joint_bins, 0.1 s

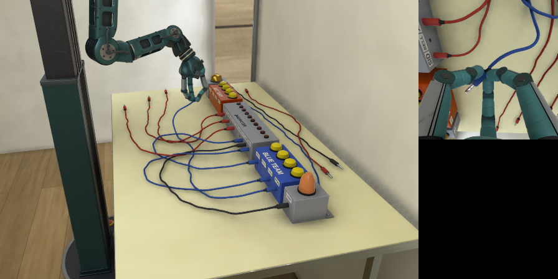R joints -25 -18 117 -31 -73 -126, 322 55 898, 1 2 -100, -90 44 0, 4, tips 0 -17 152, 5 3 149, -7 4 149. Torso joints 823. Base. Camera 123 -1321 1417, 17 88 -45, 98 -19 -1

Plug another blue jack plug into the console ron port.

149 131 122 126 129 132 44 128 128 128 128 128 128 128 128 128 128 128 128 128
